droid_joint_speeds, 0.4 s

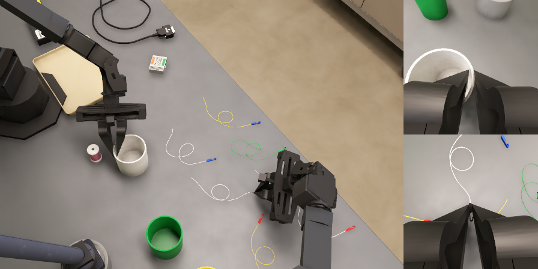R joints 38 35 81 31 62 68, 401 -81 26, -21 41 -89, 71 69 15, 4. L joints 44 -3 136 53 52 68, 177 178 68, -34 -53 -77, -86 51 3, 6. Camera 57 -316 945, 30 41 -86, 82 -57 1

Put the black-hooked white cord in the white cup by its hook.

[0.03, -0.44, 0.14, 0.17, 0.08, 0.31, 1.00, 0.00, 0.00, 0.00, 0.00, 0.00, 0.00, 1.00]
